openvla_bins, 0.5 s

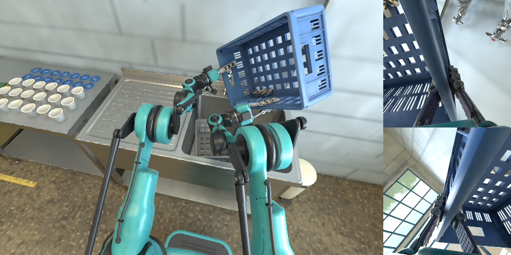R 344 -102 751, 94 -33 -9, -34 -90 -26, 9. L 203 -319 912, 82 -52 25, -36 -13 92, 10. Camera 827, 0 -63 -78

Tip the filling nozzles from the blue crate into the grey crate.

103 143 123 154 164 100 0 100 142 122 153 163 99 0
